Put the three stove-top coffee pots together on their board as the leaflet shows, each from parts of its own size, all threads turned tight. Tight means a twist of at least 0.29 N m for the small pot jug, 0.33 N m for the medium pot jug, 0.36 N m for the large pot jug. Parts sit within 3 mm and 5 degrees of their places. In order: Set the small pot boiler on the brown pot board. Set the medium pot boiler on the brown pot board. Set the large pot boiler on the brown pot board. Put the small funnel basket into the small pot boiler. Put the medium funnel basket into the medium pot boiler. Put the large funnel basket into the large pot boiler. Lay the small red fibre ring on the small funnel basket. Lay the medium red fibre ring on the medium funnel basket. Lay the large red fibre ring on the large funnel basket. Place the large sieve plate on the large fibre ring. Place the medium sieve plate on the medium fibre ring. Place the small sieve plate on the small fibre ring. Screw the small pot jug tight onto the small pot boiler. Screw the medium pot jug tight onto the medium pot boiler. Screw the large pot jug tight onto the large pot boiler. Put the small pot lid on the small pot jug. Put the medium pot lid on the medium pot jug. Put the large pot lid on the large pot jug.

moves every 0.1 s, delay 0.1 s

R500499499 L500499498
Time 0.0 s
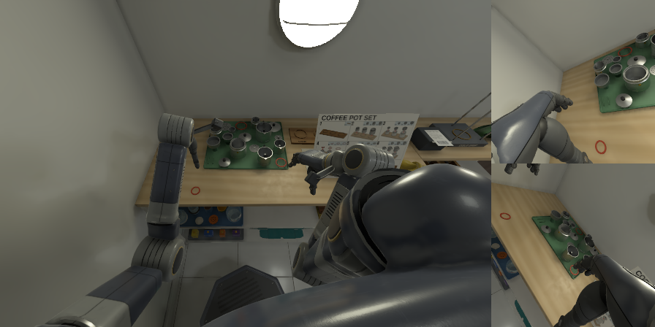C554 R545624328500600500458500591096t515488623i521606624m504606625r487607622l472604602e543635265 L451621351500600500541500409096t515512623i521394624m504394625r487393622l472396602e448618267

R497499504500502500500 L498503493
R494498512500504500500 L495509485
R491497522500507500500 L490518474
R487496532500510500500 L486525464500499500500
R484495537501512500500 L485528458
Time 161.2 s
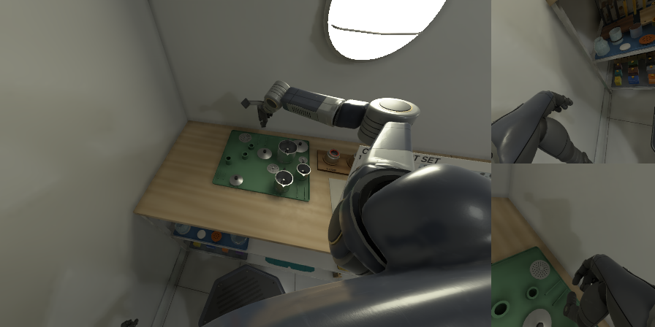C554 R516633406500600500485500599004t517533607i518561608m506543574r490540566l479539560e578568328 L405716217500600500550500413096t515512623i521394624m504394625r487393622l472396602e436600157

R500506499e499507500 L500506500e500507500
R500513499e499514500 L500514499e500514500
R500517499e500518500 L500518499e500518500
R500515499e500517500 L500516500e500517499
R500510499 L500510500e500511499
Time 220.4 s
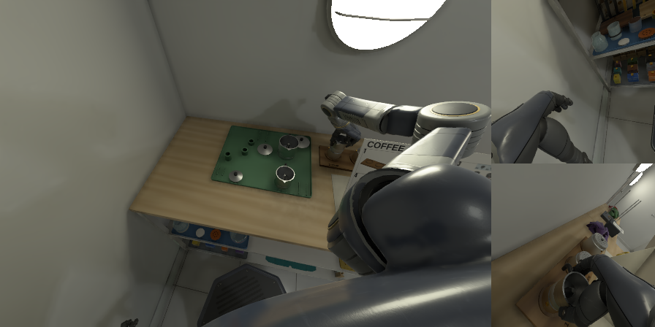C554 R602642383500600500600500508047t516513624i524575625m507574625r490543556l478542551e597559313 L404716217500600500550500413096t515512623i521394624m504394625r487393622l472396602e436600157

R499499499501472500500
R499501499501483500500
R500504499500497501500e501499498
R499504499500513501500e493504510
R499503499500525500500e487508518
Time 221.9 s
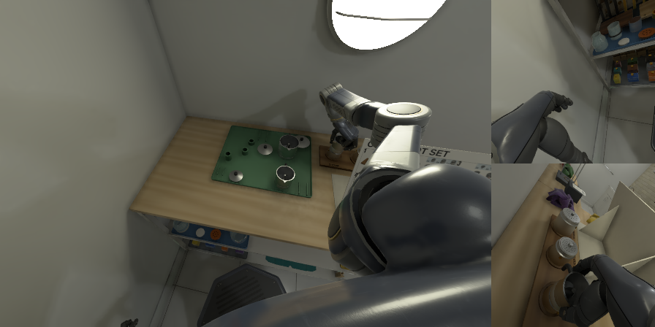C554 R602643383500600500580500440047t514513624i524575625m507574625r490543556l478542551e582569325 L405716217500600500550500413096t515512623i521394624m504394625r487393622l472396602e436600157

R500495499500489500500e511491495
R500496499500476500500e521485487
R500498498501471501500e525486484
R500498499501470501500
R499498499500470500500
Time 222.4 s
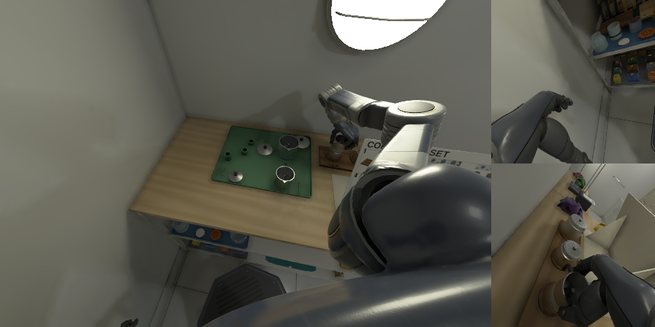C554 R602642383500600500593499462047t516513624i523575625m507574625r490543556l478542551e588564321 L404716217500600500550500413096t515512623i521394624m504394625r487393622l472396602e436600157

R500498500500470500500e519487482
R500499499500470500500
R499499499501470500500
R500499499501470501500e517490479
R500498499500473501500t502546485
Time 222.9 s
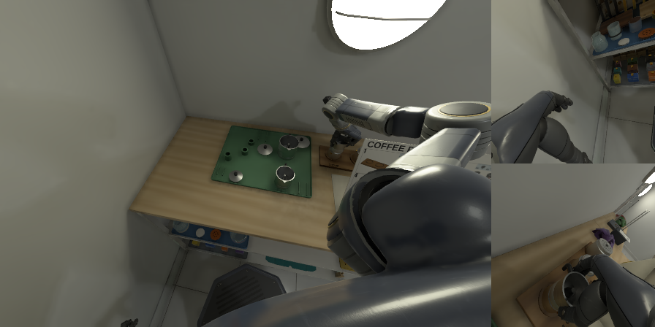C554 R602643383501600500598499519047t516513624i523575625m507574625r490543556l478542551e599559310 L404716217500600500550500413096t515512623i521394624m504394625r487393622l472396602e436600157

R499502499500483500500
R499505499
hold
hold
R499503499500514501500
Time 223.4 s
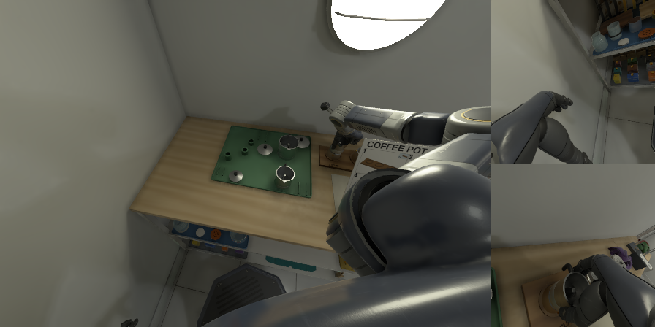C554 R602643383501600500589499545047t515513624i523575625m507574625r490543556l478542551e603557305 L404716217500600500550500413096t515512623i521394624m504394625r487393622l472396602e436600157

R499503499500526501500e486509520
R499502499500531500500
R499502499500532500500
R499503499500532500500
R499503498499531500500e478512522
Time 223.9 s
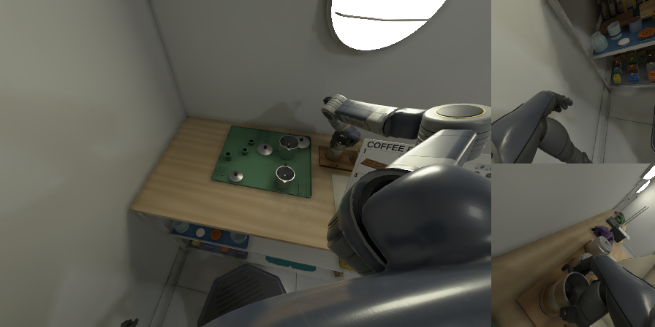C554 R602644383500600501600500505047t513513624i523575625m507574625r490543556l478542551e597561313 L405716217500600500550500413096t515512623i521394624m504394625r487393622l472396602e436600157

R499503498499531501500t507545486
R499502499500532500500
R499502499500532500500
R499502498500530501500
R499499498500519501500
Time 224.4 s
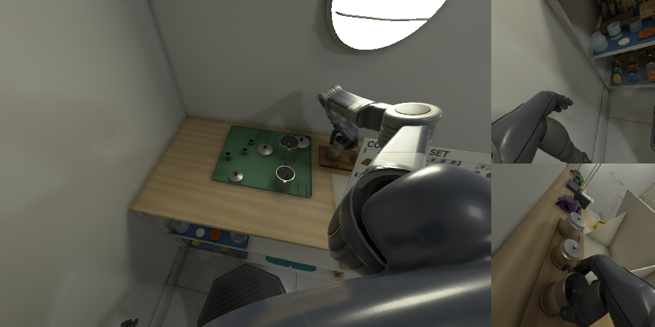C554 R602643383501600500586500449047t513513624i523575625m507574625r490543556l478542551e585567323 L405716217500600500550500413096t515512623i521394624m504394625r487393622l472396602e436600157

R499495499499505500500
R499495499500489500500e510489496
R500496499500476500500
R500498498500471500500
R499498499501470500500
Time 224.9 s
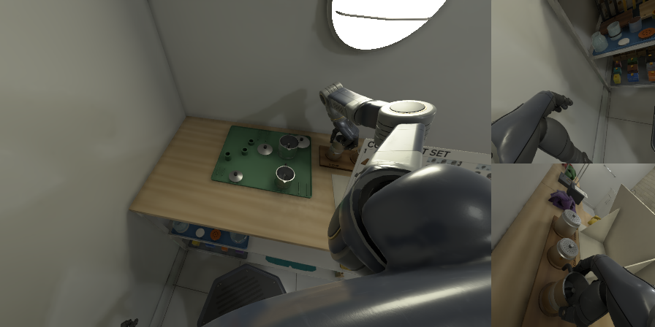C554 R602642383500600499588499452047t516513624i523575625m507574625r490543556l478542551e586566323 L404715217500600500550500413096t515512623i521394624m504394625r487393622l472396602e436600156

R500498499501470500500
R500498499500470500500e520487481
R500499499500470500500
R500499500500470501500e517487480
R500499499500470501500
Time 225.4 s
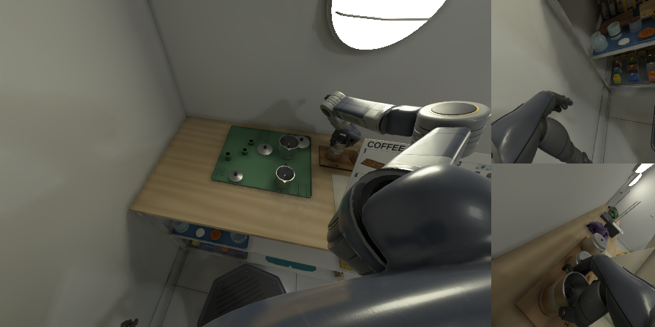C554 R602642383501600499600499502047t516513624i523575625m507574625r490543556l478542551e597560312 L404716217500600500550500413096t515512623i521394624m504394625r487393622l472396602e436600157

R499498499501472500500
R499502499501483500500
R499505499500497500500
R499504499500513500500
R499502499500525501500e487508518
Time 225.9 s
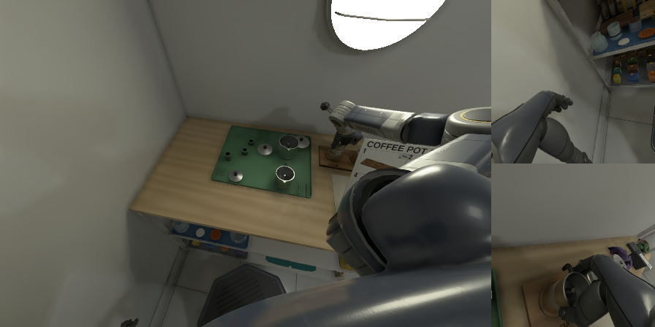C554 R602644383501600500590499544047t515513624i523575625m507574625r490543556l478542551e603557306 L404716217500600500550500413096t515512623i521394624m504394625r487393622l472396602e436600157

R499503499500530501500
R499503499500531500500
R499502499500532500500e480510521
R499502499500532500500
R499503499499532500500
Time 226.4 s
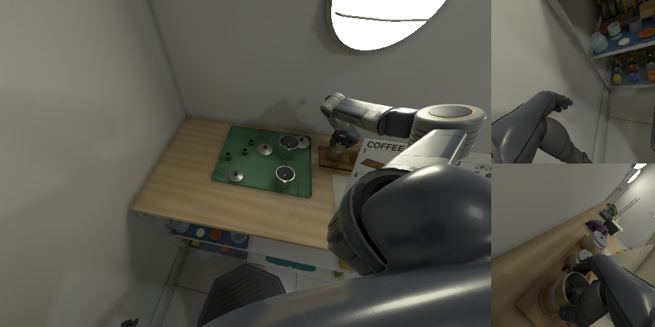C554 R603644383500600500600500493047t515513624i523575625m507574625r490543556l478542551e595562315 L405716217500600500550500413096t515512623i521394624m504394625r487393622l472396602e436600157

R499503499499532500500
R499503499500531500500
R499502499500529500500
R499498499500519500500
R499495499500505500500
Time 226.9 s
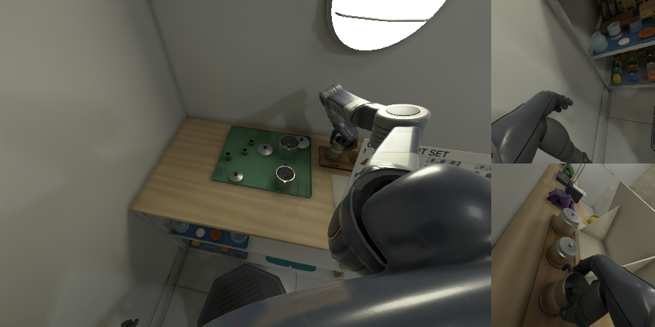C554 R602644383500600500581500441047t514513624i523575625m507574625r490543556l478542551e582570325 L405716217500600500550500413096t515512623i521394624m504394625r487393622l472396602e436600157

R499495499500489500500e512489493
R500497498500476500500e522486487
R500498498500471501500
R500498499500470501500
R500498500501470500500e521485482
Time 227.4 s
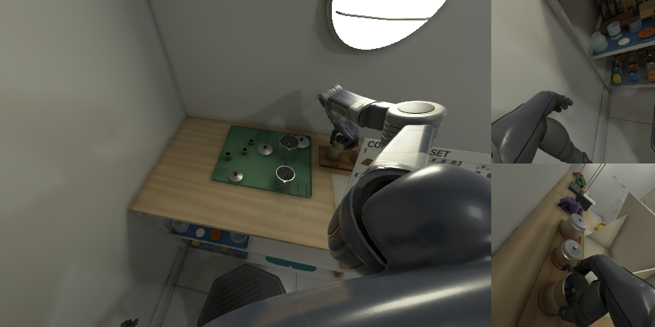C554 R602643383500600499593500462047t516513624i523575625m507574625r490543556l478542551e589565321 L404715217500600500550500413096t515512623i521394624m504394625r487393622l472396602e436600157

R499498500501470500500
R500498499500470500500
R500498499500470500500
R499498499501470500500e517491479
R500499499501473500500
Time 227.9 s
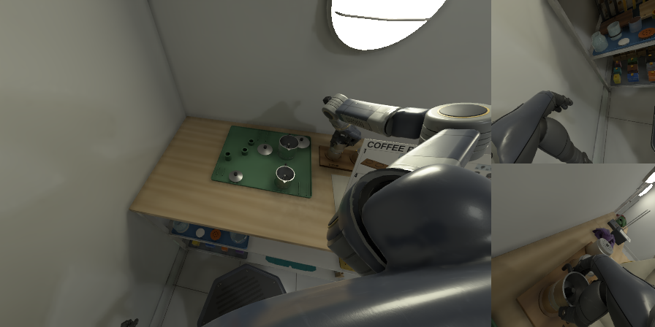C554 R602643383501600499598499519047t516513624i523575625m507574625r490543556l478542551e599559310 L404716217500600500550500413096t515512623i521394624m504394625r487393622l472396602e436600157

R500502499500483501500
R499505499
R499504499
hold
hold
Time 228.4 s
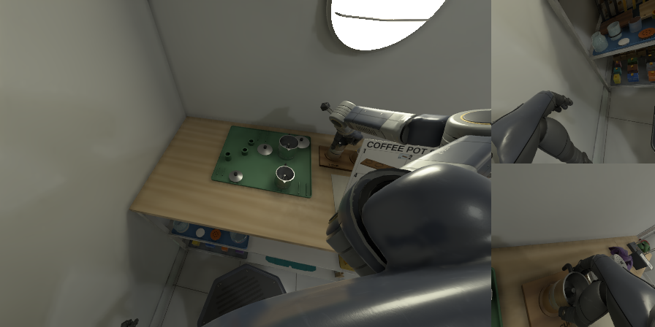C554 R602644383500600500589500545047t516513624i523575625m507574625r490543556l478542551e603558305 L404716217500600500550500413096t515512623i521394624m504394625r487393622l472396602e436600157

R499502499500513500500t503546485m499478492e492503512
R499502499500526500500
R499502499500531500500
R499502499500532500500e481509522
R499502499500532500500
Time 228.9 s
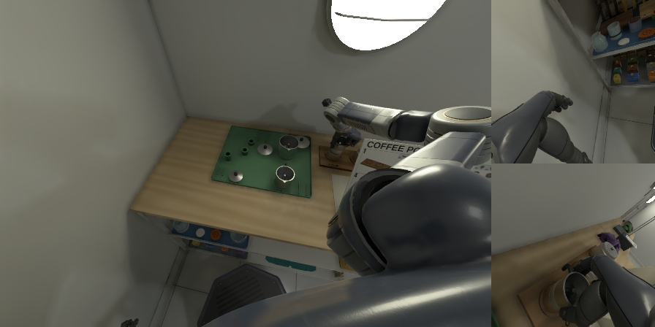C554 R602644383500600500597500522047t514513624i523575625m507574625r490543556l478542551e599561311 L404716217500600500550500413096t515512623i521394624m504394625r487393622l472396602e436600157

R499502499499531500500
R499503498499531500500
R499503499500532500500
R498502499500532500500
R498502498500529501500
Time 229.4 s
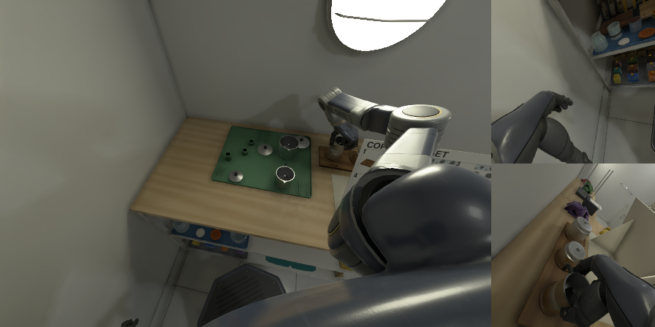C554 R603644383501600500592500460047t513513624i523575625m507574625r490543556l478542551e588567321 L405716217500600500550500413096t515512623i521394624m504394625r487393622l472396602e436601157

R499498499500519501500t507545486i498477494
R499495499500505500500
R499495499500489500500e512490494
R500496499500476500500e522484486
R499498498500471500500
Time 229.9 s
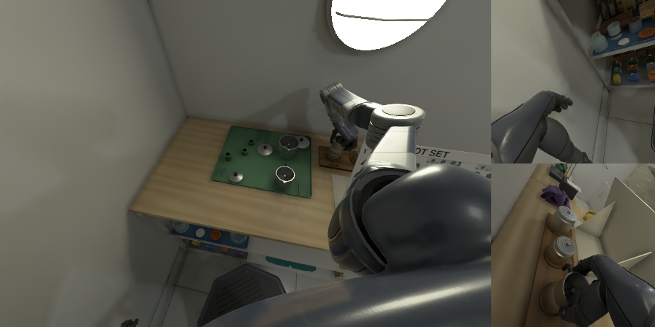C554 R602643383500600500582500443047t516513624i523575625m507574625r490543556l478542551e583568324 L404716217500600500550500413096t515512623i521394624m504394625r487393622l472396602e436600156

R499498499500470500500
R500499499500470500500
R500499499501470501500e521488481
R500498500501470501500
R500498499500470500500
